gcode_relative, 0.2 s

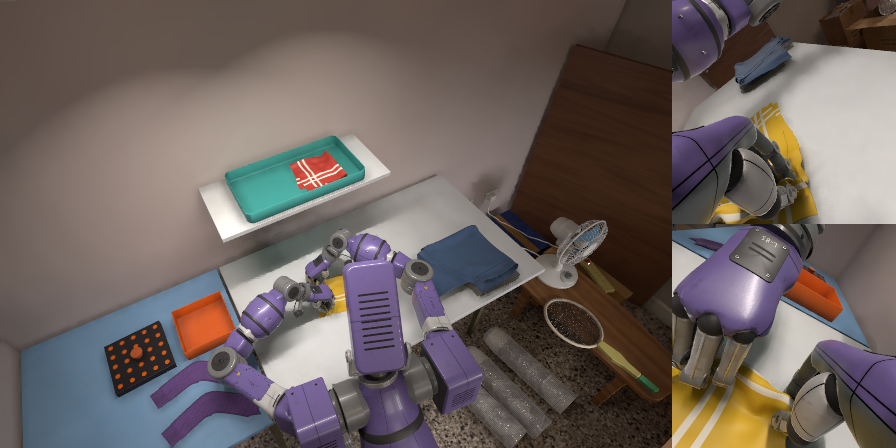R 611 13 24, -6 0 -100, 5 100 0, 0, tips 16 40 123, 16 57 125, 4 52 124, -12 49 122. L 508 24 24, 1 -6 -100, -8 99 -6, 0, tips 17 -42 122, 22 -57 125, 4 -56 124, -12 -53 122. Base. Camera -250 219 1329, 64 -21 -74, -35 -94 -3

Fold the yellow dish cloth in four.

T1 G91 G1 X0.6 Y-1.3 Z8.1
T1 M100 (index) -0.1 -1.1 0.3
T2 G91 G1 X0.4 Y-1.2 Z8.3 A0.7 B0.2 C0.5 S0.0
T2 M100 (index) 0.1 1.4 0.3
